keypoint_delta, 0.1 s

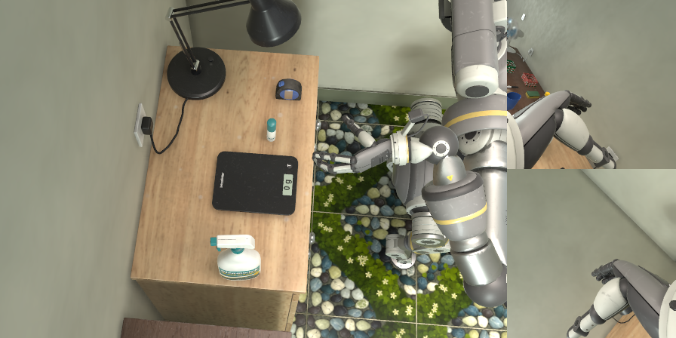R 186 1148 908, -66 -3 -75, -75 5 66, 81, tips 13 -10 103, 18 89 104, 3 90 105, -11 90 102, -24 88 86. L 142 1177 560, -79 19 59, 59 -1 80, 81, tips 13 10 103, 18 -89 104, 3 -89 105, -11 -90 102, -24 -88 86. Camera 2477, -1 92 39, 100 1 0

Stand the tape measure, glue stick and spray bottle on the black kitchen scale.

hold
